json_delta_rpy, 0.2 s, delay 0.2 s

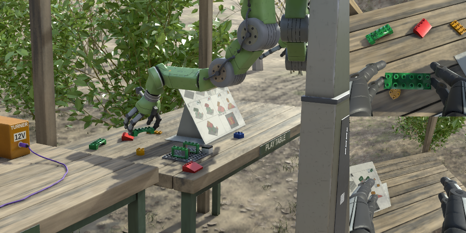R 354 -618 339, 77 -26 -58, -31 -95 1, 126, tips 18 -74 147, 18 74 147, -18 74 147, -18 -74 147. L 595 86 93, 48 -18 -86, -35 -94 0, 87, tips 18 52 146, 18 -51 147, -18 -54 147, -18 55 147. Base. Camera -629 1782 585, 52 -83 -21, -85 -53 0

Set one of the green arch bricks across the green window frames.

{"left": {"position": {"x": -42.7, "y": -2.5, "z": 3.0}, "rotation": {"roll": -0.1, "pitch": 0.4, "yaw": 4.4}, "grip": 0.71, "middle": {"middle_x": 0.0, "middle_y": 1.5, "middle_z": -0.3}, "ring": {"ring_x": 0.0, "ring_y": -1.2, "ring_z": -0.2}}}
